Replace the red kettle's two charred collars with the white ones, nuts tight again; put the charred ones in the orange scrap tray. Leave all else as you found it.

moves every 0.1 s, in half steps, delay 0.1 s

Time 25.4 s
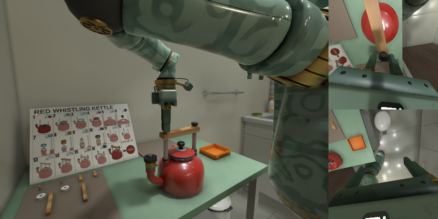C507 R625485458499600502585500553110e694435431 L501532371500600500495500400033e481467302

L499500498502614499500
L502500499500606500500e501490502
L502498499500568500496
L500498500500526500500
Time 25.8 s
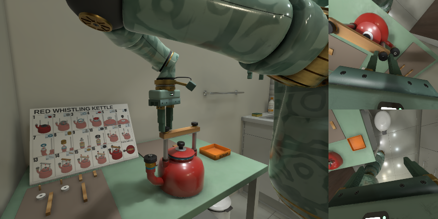C507 R625485458499600502585500553110e694435431 L501532371500600500432500427025e481466302

L500500500500504500496
hold
L500500500500498500496
hold
L500500500500500500505
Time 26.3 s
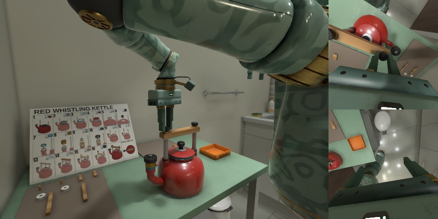C507 R625486458499600502585500553110e694435431 L501532371500600500431500428024e481466302

hold
hold
L500500500500454500500
L500500500500408500500
L500500500500388500500e500504500
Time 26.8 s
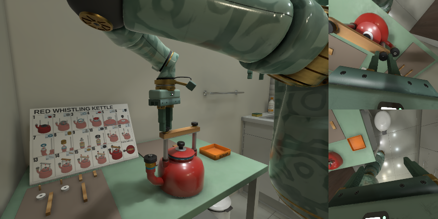C507 R625486458499600502585500553110e694435431 L501532371500600500456500410023e481467302

L500500500500386500500
L500500500498384501500
L500500500498386501500
L500498500498386501500
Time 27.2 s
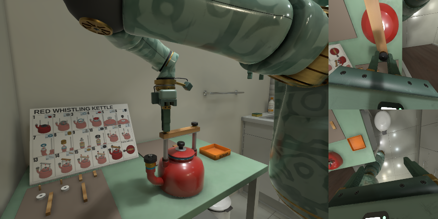C507 R625486458499600502585500553110e694435431 L501532371500600500537500407023e480469302

L500498500498386501500
L500498500498386501500e499504504
L500498500498386501500
L500498500498386501500
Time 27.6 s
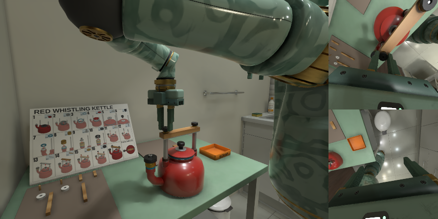C507 R625486458499600502585500553110e694435431 L501532371500600500594500465023e480470302

L500498500498384501500
L500498500498384501500e498504501
L502498499498386501500
L502498499498386501500
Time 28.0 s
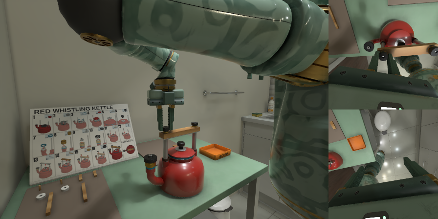C507 R625485458499600502585500553110e694435431 L501532371500600500589500546023e480472302

L502498499498386501500e499502498
L502498499498386501500
L502498499498386501500
L502498499498386501500
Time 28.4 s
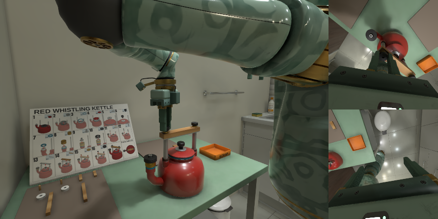C507 R625486458499600502585500553110e694435431 L501532371500600500525500597023e480473302

L502498499498386501500
L502498499498384501500
L502498499498386501500e499502503
L502498499498386501500
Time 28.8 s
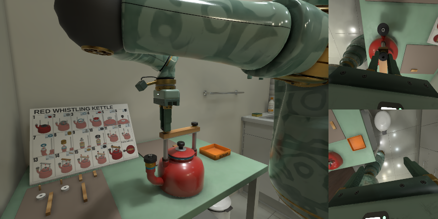C507 R625486458499600502585500553110e694435431 L501532371500600501446500584023e480475301

L502498499498386501500
L502498499498384501500
L500498500498394501500
L500498500500432500500
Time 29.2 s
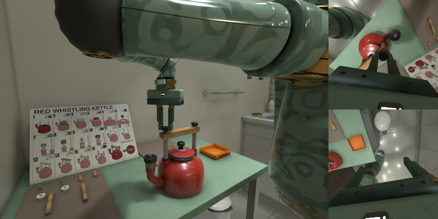C507 R625486458499600502585500553110e694435431 L501532371500600500402500518023e479477302

L500498500500474500500
hold
hold
Re499500498 L502498499500546500510e500488500
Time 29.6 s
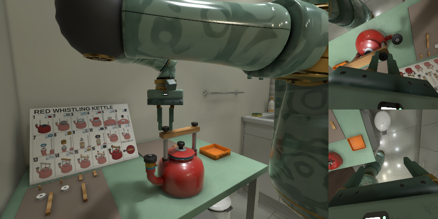C507 R625486458499600502585500553110e694435431 L501532371500600500400500507023e479477302

L502498499500592500500
L502498499499614498500
L500500500500614500500
L499500498500616500500
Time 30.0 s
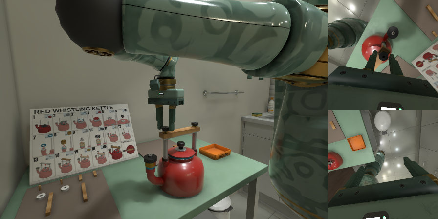C507 R625486458499600502585500553110e694435431 L501531371500600500431500572033e480475302

L499500498500614500500
L500498500500614500500e502488499
L500498500502614499500
L502500499502614499500
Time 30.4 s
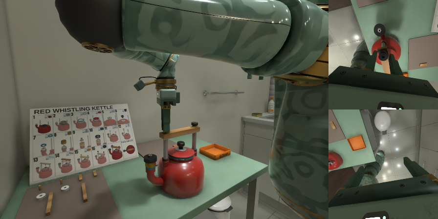C507 R625485458499600502585500553110e694434431 L501531371500600500496500600033e480474302

L501502497500614500500
L500498500500614500500
L500498500500614500500e503488501
L500498500502614499500
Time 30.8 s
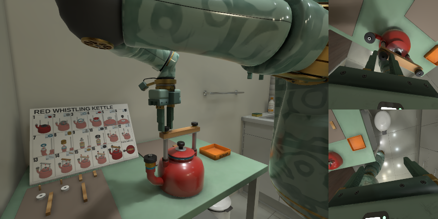C507 R625486458499600502585500553110e694434431 L501532371500600500578500562033e480472302

L500498500502614499500
L500500500500614500500
L499500498500616500500
L502498499500614500500e501488497
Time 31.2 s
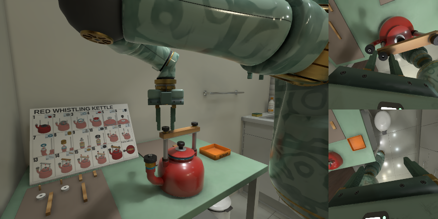C507 R625486458499600502585500553110e694435431 L501532371500600500599500484033e480471302

L502498499500614500500
L502500499500614500500
L500500500499614498500
L499500498499614498500e502488499
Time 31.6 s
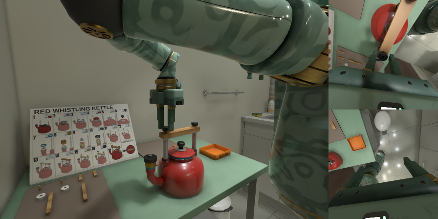C507 R625486458499600502585500553110e694435431 L501532371500600500555500416033e480469302

L500498500502614499500
L502498499502614499500
L500500500500614500496
L499500498500614500500
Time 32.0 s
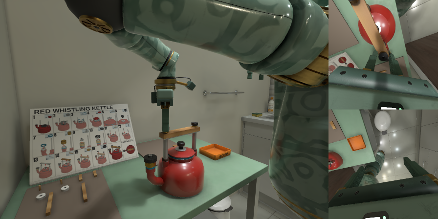C507 R625486458499600502585500553110e694435431 L501531371500600500474500403031e481467302

L499500498500606500496e503488501
L502498499500568500496
L502498499500526500496
L502498499500504500496
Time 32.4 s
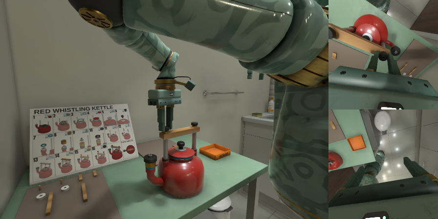C507 R625486458499600502585500553110e694435431 L501532371500600500430500428025e481466302

hold
L502498499500500500496
hold
L502498499500500500505
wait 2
L500498500500454500500
L500498500500406500500
L500498500498386501500
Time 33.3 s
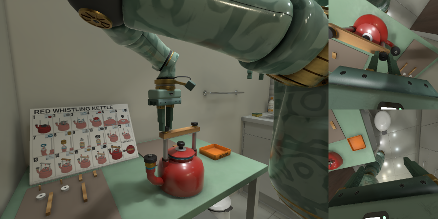C507 R625486458499600502585500553110e694435431 L501532371500600500447500415025e481467302

L500498500498386501500
L502498499500386500500
L502498499500386500500e499504498
L502498499500386500500
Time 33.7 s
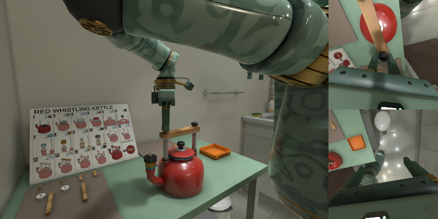C507 R625486458499600502585500553110e694435431 L501532371500600500528500404025e480469302

L502498499498386501500
L502498499498384501500
L502498499500386500500
L502498499500386500500e499506498
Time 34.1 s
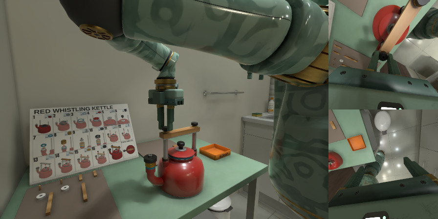C507 R625486458499600502585500553110e694435431 L501531371500600500590500456025e480470302

L501498497500386500500
L501498497498386501500
L502498499498386501500
L502498499498386501500e499502503
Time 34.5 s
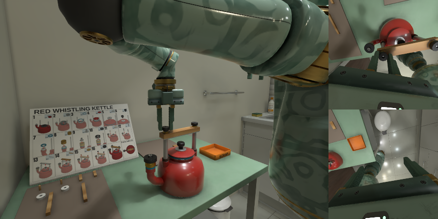C507 R625486458499600502585500553110e694435431 L501531371500600500593500536025e480472302

L502498499498384501500
L502498499499384503500
L502498499498386501500
L502498499498386501500
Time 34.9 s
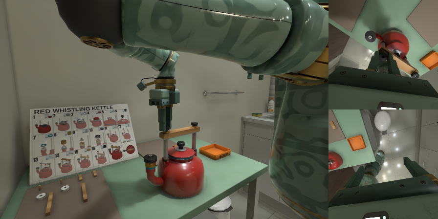C507 R625486458499600502585500553110e694434431 L501531371500600500545500589025e480473302

Re499500498 L502498499500386500500e500500500
L500498500500386500500
L500498500498386501500
L500498500498386501500
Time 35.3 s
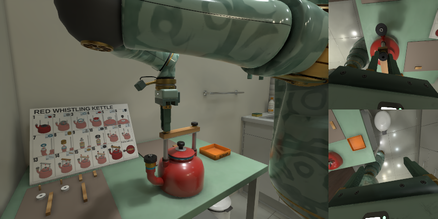C507 R625486458499600502585500553110e694434431 L501531371500600500455500589025e480474301

L500498500500384500500
L500498500500386500500
L500498500500394500500
L500498500500432500500
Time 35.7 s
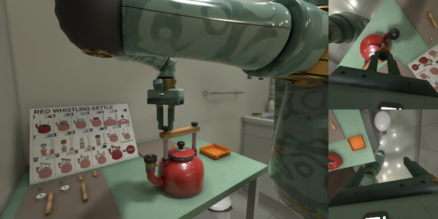C507 R625486458499600502585500553110e694434431 L501531371500600500407500536025e480476302

L500498500500474500500
L500498500500496500500
hold
L500498500500508500510
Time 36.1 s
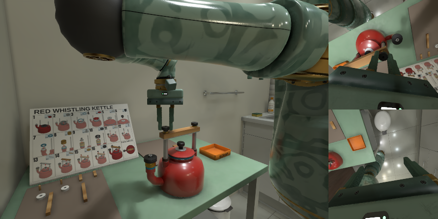C507 R625486458499600502585500553110e694434431 L501531371500600500400500507025e479477301

Re500502500 L500498500500546500508e501488502
L502498499500588500500
L502498499500610500500
L502498499500614500500
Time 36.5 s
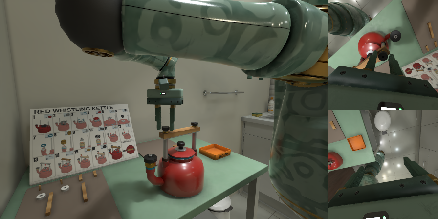C507 R625486458499600502585500553110e694435431 L501531371500600500407500538033e480475302

L500500500500614500500
L499500498500614500500
Re498500501 L499500498502614499500e501488497
L502498499502614499500
